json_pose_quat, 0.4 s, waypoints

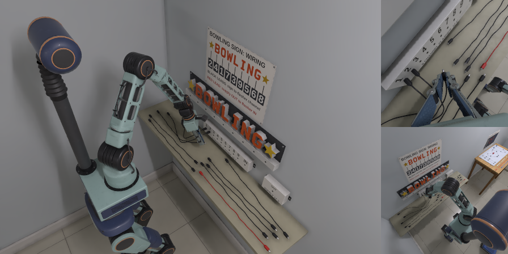R 506 70 97, 29 -22 -93, -61 -80 0, 11. Base. Camera -145 -784 1205, 41 60 -68, 83 -56 1
{"arm": {"position": [0.506, 0.070, 0.097], "rotation": [0.059, 0.932, -0.314, 0.173], "gripper": 0.011}, "base": [0.000, 0.000, 0.000]}

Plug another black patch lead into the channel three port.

{"arm": {"position": [0.533, 0.073, 0.110], "rotation": [0.014, 0.980, -0.082, 0.181], "gripper": 0.000}}
